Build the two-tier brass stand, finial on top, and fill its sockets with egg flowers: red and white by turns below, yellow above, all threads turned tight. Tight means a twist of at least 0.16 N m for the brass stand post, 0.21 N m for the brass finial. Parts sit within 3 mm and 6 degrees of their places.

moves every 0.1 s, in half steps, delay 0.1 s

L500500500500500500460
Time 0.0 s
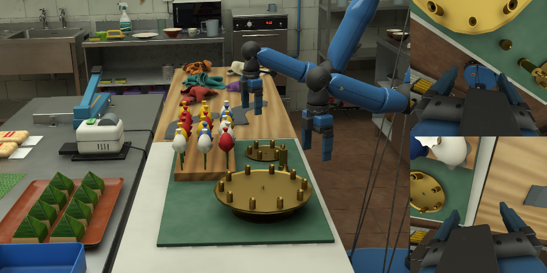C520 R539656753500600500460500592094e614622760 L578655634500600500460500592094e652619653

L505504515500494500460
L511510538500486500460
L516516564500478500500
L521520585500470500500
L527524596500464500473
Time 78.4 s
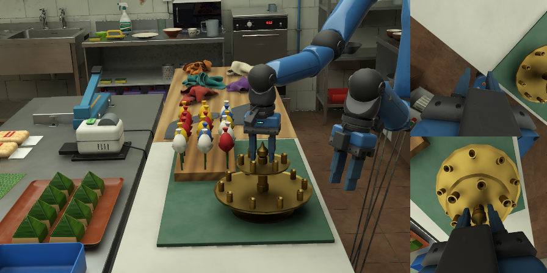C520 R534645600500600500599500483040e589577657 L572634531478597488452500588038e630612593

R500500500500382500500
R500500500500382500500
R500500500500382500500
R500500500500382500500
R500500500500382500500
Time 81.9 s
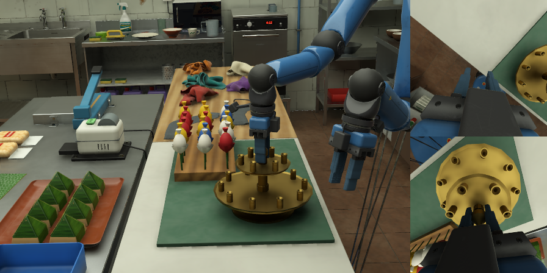C520 R534644600500600500455500411029e589577657 L572634531478597488452500588038e630612593

R501500498500618500500
R501500498500618500500
R501500498500618500500
R499500497499618502500
R499500497499618502500
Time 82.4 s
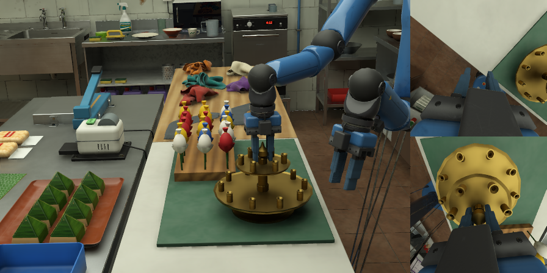C520 R534644600500600500400500502029e589577657 L572634531478597488452500588038e630612593

R499500497500618500500
R498500499500618500500
R498500499499616502500
R498500499500618500500
R498500499500618500500
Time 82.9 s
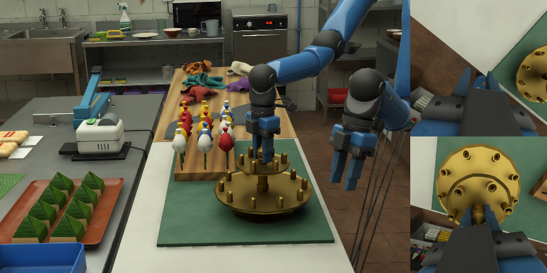C520 R534645600500600500458500591029e589577657 L572634531478597488452500588038e630612593

R498500499500618500500
R498500499500618500500
R497500501500618500500
R497500501500618500500
R497500501502618501500
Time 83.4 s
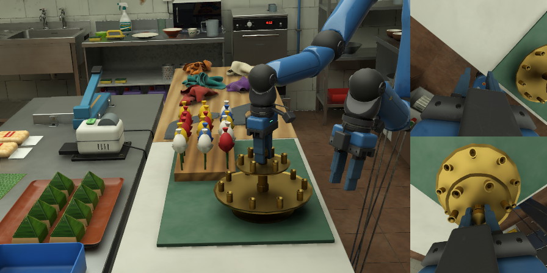C520 R534645600500600500563500577029e589577657 L572634531478597488452500588038e630612593

R497500501502618501500
R499500502500618500500
R499500502500618500500
R499500502500610500511
R499500502500568500500
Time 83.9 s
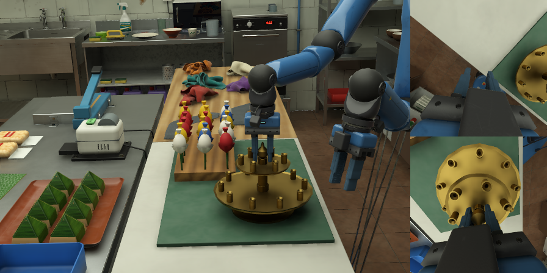C520 R534645600500600500594500466029e589577657 L572634531478597488452500588038e630612593

R499500502500524500500
hold
hold
hold
hold
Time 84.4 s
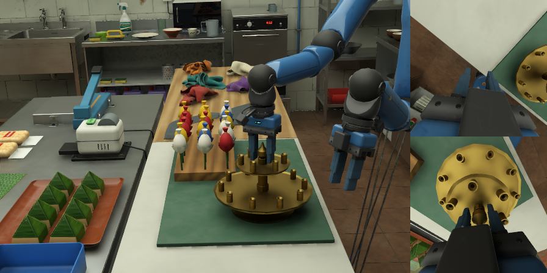C520 R534645600500600500585500448040e589577657 L572634531478597488452500588038e630612593

hold
hold
R502500501500450500500
R500500500500400500500
R500500500500384500500
R500498500500382500500
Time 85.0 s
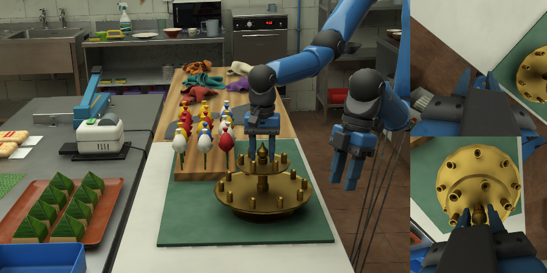C520 R534645600500600500600500494040e589577657 L572634531478597488452500588038e630612593

R502500501500382500500
R500500500500382500500
R500500500500382500500
R500498500500382500500
R502498501500382500500
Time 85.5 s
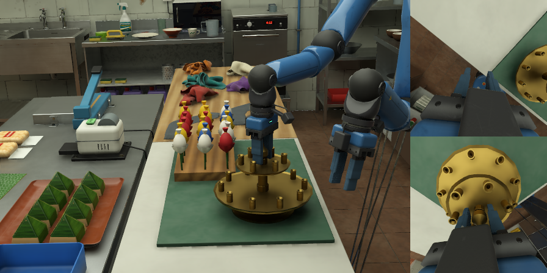C520 R534645600500600500539500592040e589577657 L572634531478597488452500588038e630612593

R500500500500384500500
R500500500500382500500
R500498500500382500500
R500500500500384500500
R500500500500382500500
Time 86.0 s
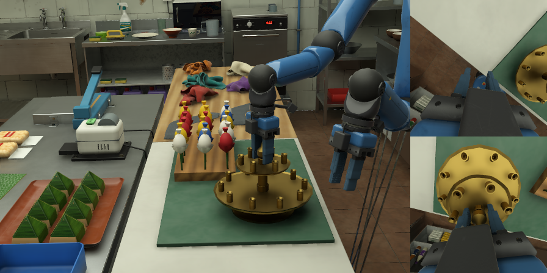C520 R534645600500600500443500582040e589577657 L572634531478597488452500588038e630612593

R500498500500382500500
R502498501502382501500
R502500501502382501500
R500500500500382500500
R500500500500384500500
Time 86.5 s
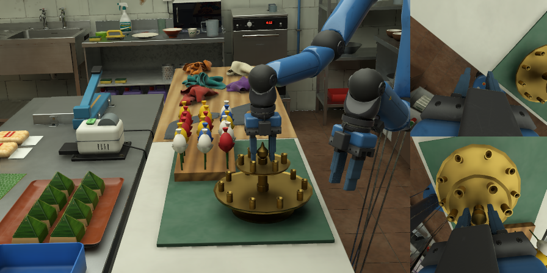C520 R534645600500600500404500473040e589577657 L572634531478597488452500588038e630612593

R500500500500384500500
R500500500500382500500
R499498502500382500500
R501498503500382500500
R502500501500382500500
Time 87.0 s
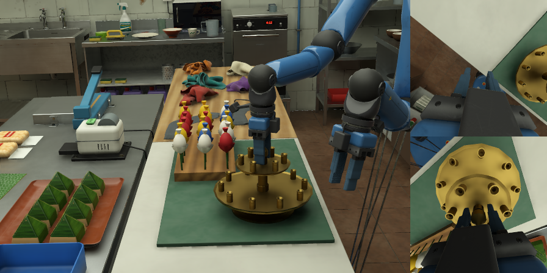C520 R534645600500600500472500404040e589577657 L572634531478597488452500588038e630612593

R500500500500382500500
R500500500500392500460
R500500500500432500500
hold
R500498500
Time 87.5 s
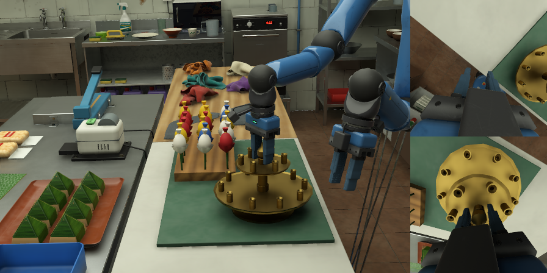C520 R534645600500600500554500416040e589577657 L572634531478597488452500588038e630612593

R500498500500500500500
hold
hold
hold
R500500500500508500500
